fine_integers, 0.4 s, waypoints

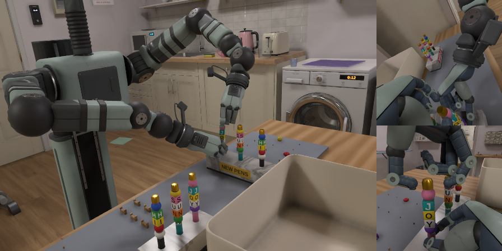R 541 105 67, -6 74 -67, 100 8 0, 2, tips 14 29 104, 14 48 105, 6 38 52, -8 36 47. L 544 109 141, -23 -13 -96, -52 85 1, 18, tips 14 -18 91, 14 -60 91, 5 -37 62, -8 -34 55. Base. Camera 1003 -509 410, -65 69 -32, 74 67 -8
54070,10514,6657,-16482,-17791,-7365,199,1377,2859,10437,1377,4828,10488,573,3808,5239,-835,3639,4727,54355,10899,14074,7865,-27706,974,1796,1382,-1770,9053,1392,-5970,9135,549,-3682,6171,-829,-3352,5524,0,0,0

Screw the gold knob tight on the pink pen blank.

54058,10559,6655,-16480,-17795,-7365,0,1499,3876,10149,1485,3937,10190,571,3814,5237,-833,3621,4784,54419,10914,14331,12020,-26270,1536,1703,1370,-1870,9036,1378,-5956,9140,549,-3682,6265,-827,-3360,5484,-2,-1,0
